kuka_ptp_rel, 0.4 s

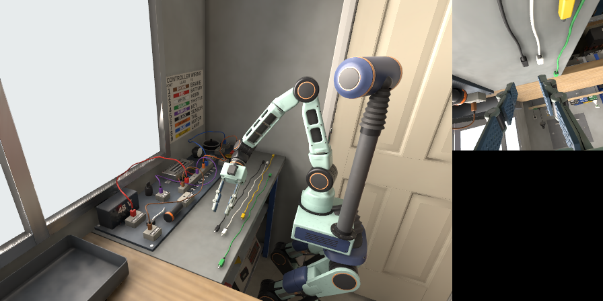R joints 9 14 16 133 70 55 41, 365 263 74, -1 81 -58, -100 -2 -1, 40. Torso joints 231. Base. Camera 47 1017 678, 35 -85 -40, -92 -39 3

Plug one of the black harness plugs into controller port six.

PTP_REL {A1 -0.57, A2 2.55, A3 0.59, A4 0.67, A5 3.27, A6 -1.82, A7 -2.87}
